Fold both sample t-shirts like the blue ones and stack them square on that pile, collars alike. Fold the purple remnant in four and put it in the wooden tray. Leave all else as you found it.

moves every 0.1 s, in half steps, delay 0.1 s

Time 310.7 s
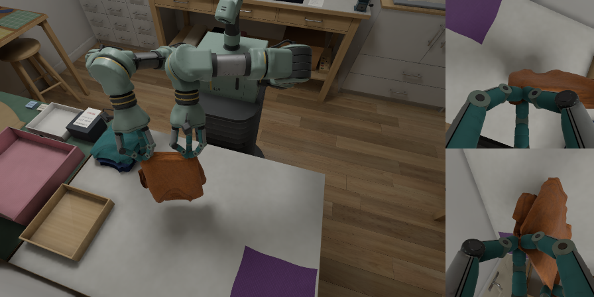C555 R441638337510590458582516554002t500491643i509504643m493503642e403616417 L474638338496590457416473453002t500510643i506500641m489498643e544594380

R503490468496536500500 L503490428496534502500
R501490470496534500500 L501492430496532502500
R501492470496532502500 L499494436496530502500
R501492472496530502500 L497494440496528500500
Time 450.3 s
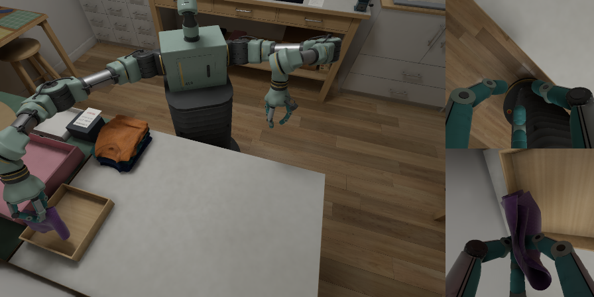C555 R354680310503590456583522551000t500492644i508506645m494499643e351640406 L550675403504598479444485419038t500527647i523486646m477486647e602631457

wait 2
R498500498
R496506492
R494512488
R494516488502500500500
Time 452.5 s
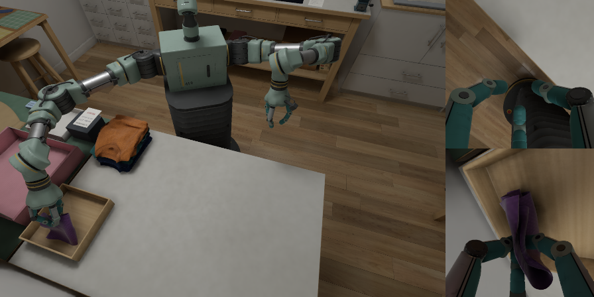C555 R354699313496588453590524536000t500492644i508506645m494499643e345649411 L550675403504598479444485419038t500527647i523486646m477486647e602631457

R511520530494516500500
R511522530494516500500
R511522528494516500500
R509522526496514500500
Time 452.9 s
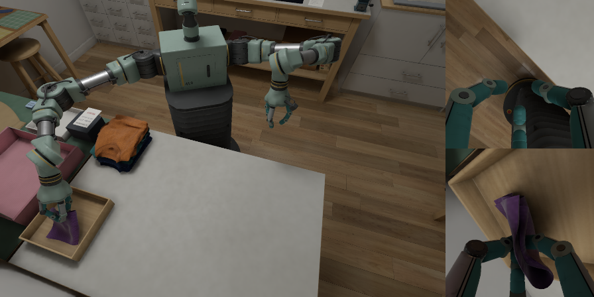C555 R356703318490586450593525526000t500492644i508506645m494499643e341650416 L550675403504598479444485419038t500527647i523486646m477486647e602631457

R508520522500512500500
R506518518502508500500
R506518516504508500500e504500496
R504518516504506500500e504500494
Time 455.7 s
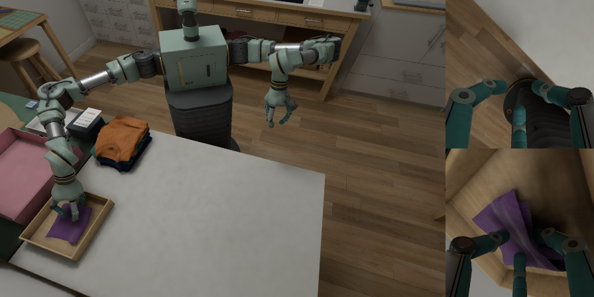C555 R358711325485588454596524515031t500476647i521512646m480512647e340651417 L550675403504598479444485419038t500527647i523486646m477486647e602631457

R506474516512500496500
R506470518510500496500
R508470520508500498500
R508470522508500498500
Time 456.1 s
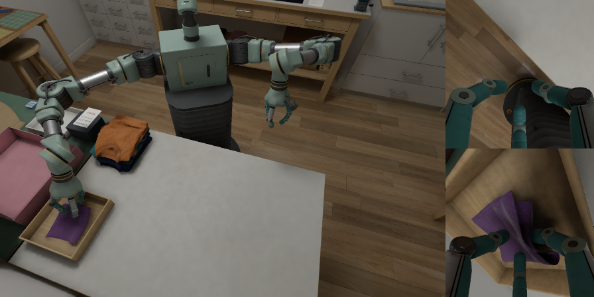C555 R359708327487591460596521516032t500476647i521512646m480512647e341650417 L550675403504598479444485419038t500527647i523486646m477486647e602631457

R508468524508500498500t500499500m499501500
R508466524
R509464526t500499500i501501500m499501500
R509462526
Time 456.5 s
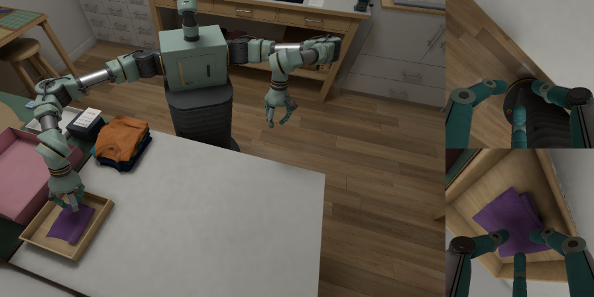C555 R360703331488592464597519517033t500475647i521512646m479512647e340648418 L550675403504598479444485419038t500527647i523486646m477486647e602631457

R506460524t500499500i501501500m499500500
R508460522
R508458522t500499500i501501500m499501500
R508458520502500500500t500499500
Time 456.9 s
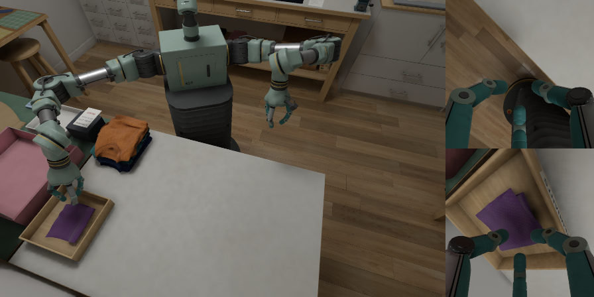C555 R361696335488593464597519517035t500475647i522513646m478513647e338646421 L550675403504598479444485419038t500527647i523486646m477486647e602631457

R508456518t500499500i501501500m499501500
R508458516t500499500m499500500
R512458516502500500500t500499500i501500500m499500500
R512458514i501500500m499500500
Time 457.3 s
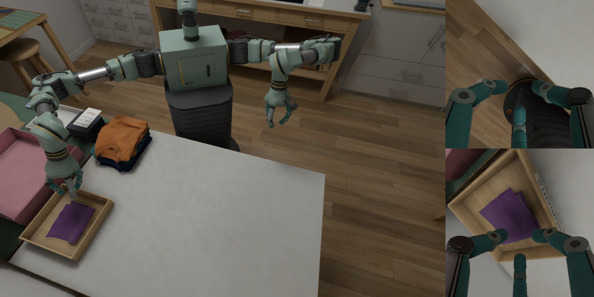C555 R362689338488593465597519517037t500473647i523514646m477514647e338644422 L550675403504598479444485419038t500527647i523486646m477486647e602631457

R514458512502500500500t500499500
R516460510
R518462510502500498500t500499500i501501500m499501500
R518462508
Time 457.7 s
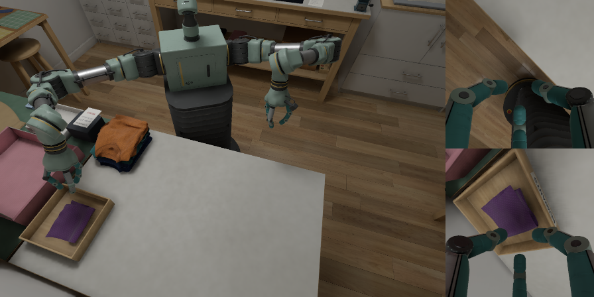C555 R365683340489593466597518517039t500472647i524514647m477514647e338642421 L550675403504598479444485419038t500527647i523486646m477486647e602631457

R516464506e512478488
R514466506502500500500e512476490
R514470504t500499500i501500500m499500500
R514472504
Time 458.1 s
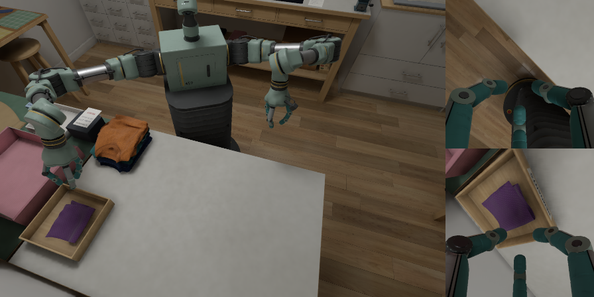C555 R367677341489594466597517518040t500472647i524514647m476514647e340638420 L550675403504598479444485419038t500527647i523486646m477486647e602631457

R512476502
R508482502
hold
hold
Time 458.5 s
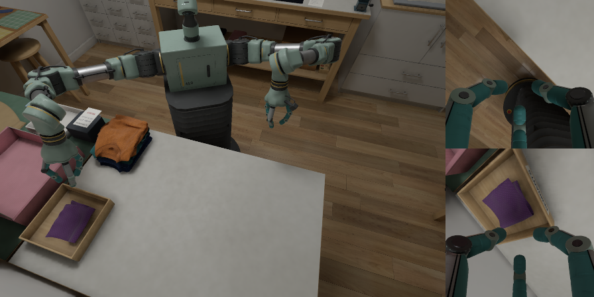C555 R369673341489594467597517518042t500471647i525514647m475514647e341636419 L550675403504598479444485419038t500527647i523486646m477486647e602631457

hold
R510494506500498500500t500498500i501501500m499501500 Lt500503500i503499500m498499500
R520492510502498500500t500497500i503502500m497502500 Lt500504500i504498500m497498500
R530488511t500497500 Lt500505500i505498500m496498500
R532486513502498498500t500497500i503502500m497502500
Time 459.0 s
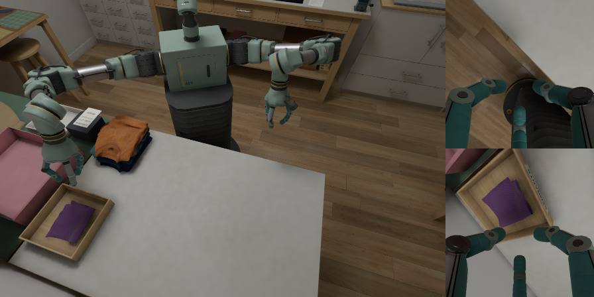C555 R371672341490594467597517518045t500469647i526515647m474515647e341635419 L550675403504598479444485419042t500529647i525485646m475486647e602631457

R534484513t500497500i503502500m497502500 Lt500505500i504498500m495498500
R536486515502496498500t500497500i503502500m497502500 Li503498500
R540486517t500496500i503502500m497502500 Lt500505500i504497500m495497500
R542484517502496498500i503502500m497502500
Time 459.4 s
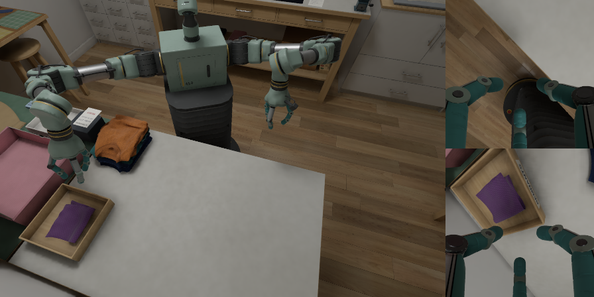C555 R377670343491594468597516520053t500466647i530517647m470517647e343633418 L550675403504598479444485419052t500535647i530483646m470483647e602631457

R546482519502496498500t500496500i504502500m496502500 Lt500505500i505497500m495497500
R546482519502496500500t500497500 Lm497498500
R548484521504496500500t500495500i505502500m495503500 Lt500505500i505497500m495497500
R548484521504496498500t500497500i503502500m497502500 Lm497498500
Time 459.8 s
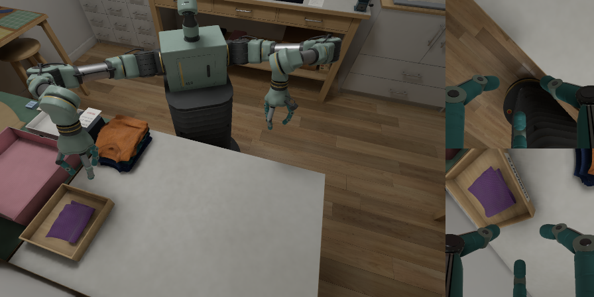C555 R385668346492595469596515522062t500461647i534520647m466519647e345631416 L550675403504598479444485419063t500540647i534480647m466480647e602631457

R550484523502494498500t500494500i505503500m495503500 Lt500505500i505497500m495497500
R550486523502494498500t500497500i503502500m497502500 Li503498500
R553486525t500493500i506503500m494503500 Lt500506500i505497500m495497500
R555488525504496498500t500497500i503502500m497502500 Lt500504500i503498500
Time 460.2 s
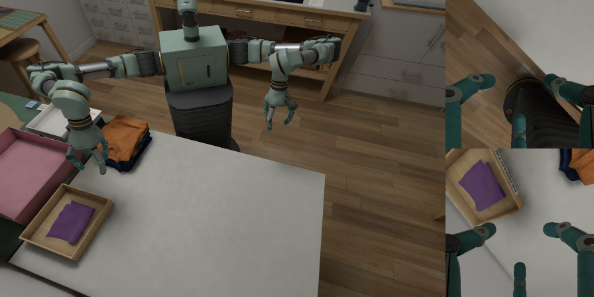C555 R393666350494595470596514525072t500456647i538522647m462522647e347628414 L550675403504598479444485419074t500545647i539477647m461478647e602631457

R555488527504496498500t500493500i506504500m494504500 Lt500505500i505497500m495497500
R555492527504494498500t500497500i503502500m497502500
R555492529t500493500i506504500m493504500 Lt500505500i505497500m495497500
R555494529502494498500t500496500i503502500m496502500
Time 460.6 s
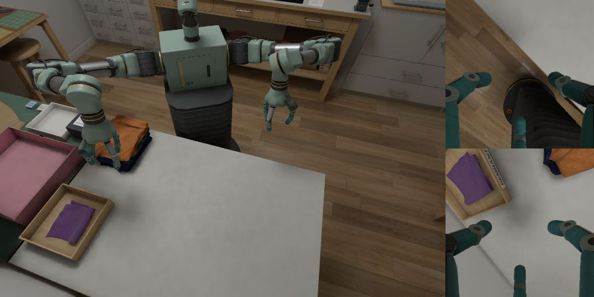C555 R403664354495596472595513528085t500449647i544525647m457525647e351624412 L550675403504598479444485419085t500550647i544475647m456475647e602631457

R555494529502494498500t500492500i507504500m493503500 Lt500506500i505497500m495497500
R555494529502494500500t500496500i504502500m496502500 Lt500504500
R553494531502494500500t500493500i507504500m494503500 Lt500506500i505497500m495497500
R555496531504494500500t500497500i504502500m497502500
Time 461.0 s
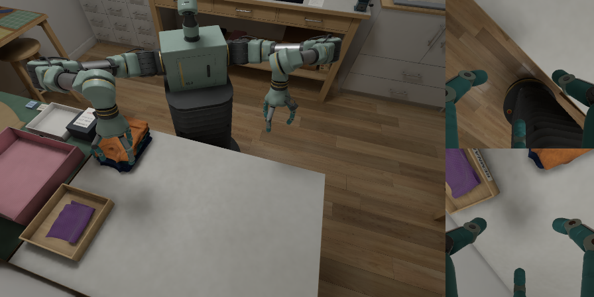C555 R413663359497596473594512532099t500442647i549529647m450529647e355621410 L550675403504598479444485419097t500556647i548472647m451472647e602631457

R553496531504494498500t500493500i506503500m494504500 Lt500505500i505497500m496497500
R553496531t500497500i503501500m497502500 Li503499500
R551494531502494500500t500493499i506503499m494503499 Lt500505500i505498500m496497500
R549496533502494500500t500497499i503502499m497501499 Lt500503500i502499500m497499499
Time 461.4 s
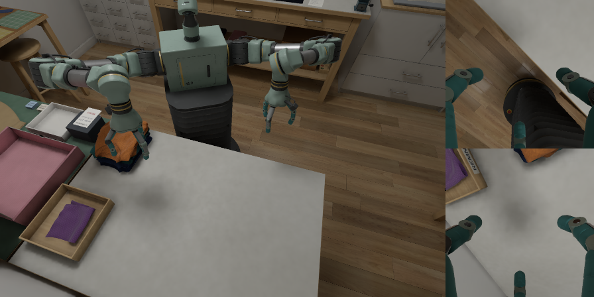C555 R422663364498597475593511535111t500436647i555532647m445532647e360617407 L550675403504598479444485419107t500562647i553469647m447469647e602631457

R549496531502494500500t500494500i506504500m494503500 Lt500505500i505497500m495497499
R547496531502496498500t500498500i502501500m498501500 Lt500502500i503498500m497499500
R547496531502494498500t500494500i505503500m495504500 Lt500506500i505497500m495497500
R543496531t500498500i502501500m498501500 Lt500502500i502499500m498499500
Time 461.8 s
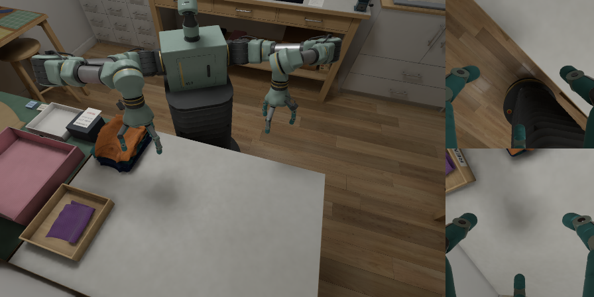C555 R431663370499597476592511538124t500430646i561535647m440534647e365613405 L550675403504598479444485419118t500567647i558467647m442467647e602631457

R541496529502494500500t500494500i505503500m495503500 Lt500506500i505497500m495497500
R539496527504496500500t500498500i502501500m498501500 Lt500502500i502498500m498499500
R539498527504496500500t500495500i505503500m495503500 Lt500506500i506497500m494497500
R535498525502496500500t500498500i502501500m498501500 Lt500503500i502498500m498499500
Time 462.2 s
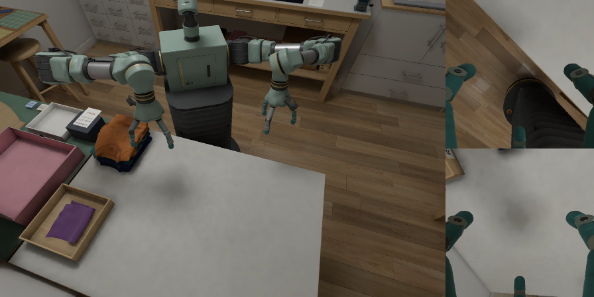C555 R439663375500597477591510541134t500425646i565537647m435537647e370610403 L550675403504598479444485419128t500572647i562464647m438464647e602631457

R533498525t500495500i504502500m496502500 Lt500506500i505497500m495497500
R530496523502496498500t500497500i502501500 Lt500502500i502499500m498499500
R526496521t500496500i503502500m497502500 Lt500506500i505497500m495497500
R522498520 Lt500504500
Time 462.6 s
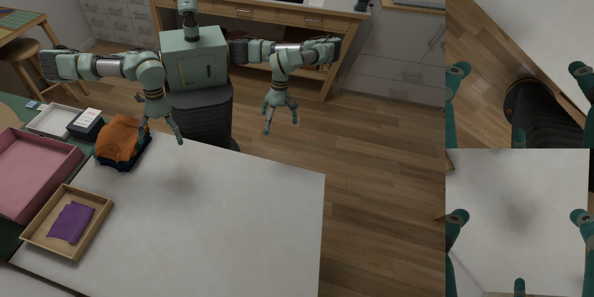C555 R445663379500598478590509543142t500420646i569540646m431540647e375607402 L550675403504598479444485419140t500578647i567461647m433461647e602631457

R514498514500498500500
hold
hold
hold
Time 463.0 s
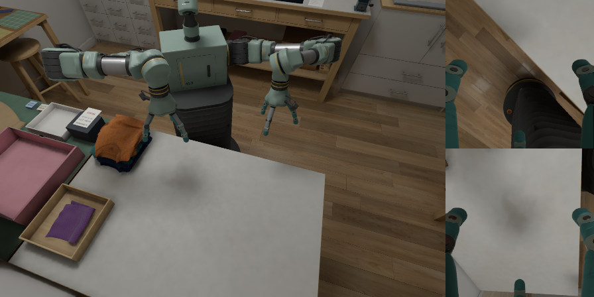C555 R448663381501598479589509544142t500418646i571541646m429541647e378606401 L550675403504598479444485419142t500582647i571459647m429459647e602631457

hold
hold
R496498500
hold
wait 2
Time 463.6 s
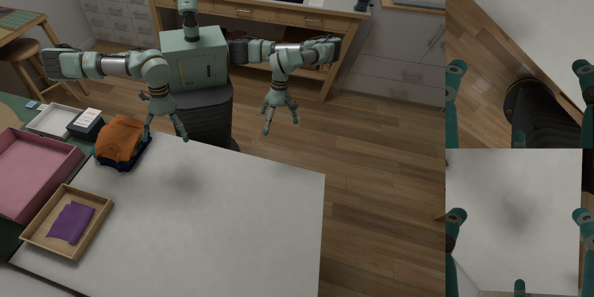C555 R448663381501598479589509544142t500418646i571541646m429541647e378606401 L550675403504598479444485419142t500582647i571459647m429459647e602631457

hold
R498498502
hold
hold
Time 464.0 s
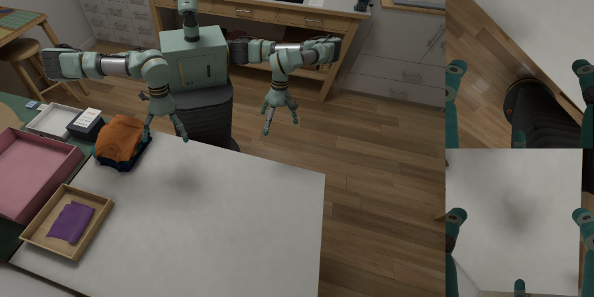C555 R448663381501598479589509544142t500418646i571541646m429541647e378606401 L550675403504598479444485419142t500582647i571459647m429459647e602631457

hold
hold
hold
hold
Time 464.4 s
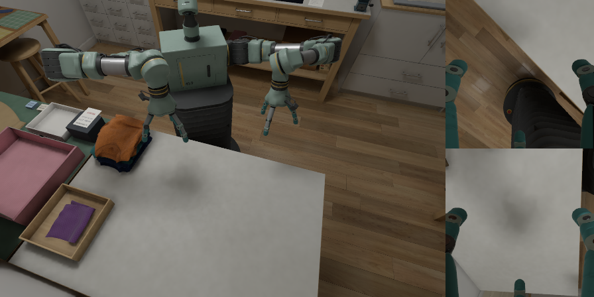C555 R448663381501598479589509544142t500418646i571541646m429541647e378606401 L550675403504598479444485419142t500582647i571459647m429459647e602631457

done
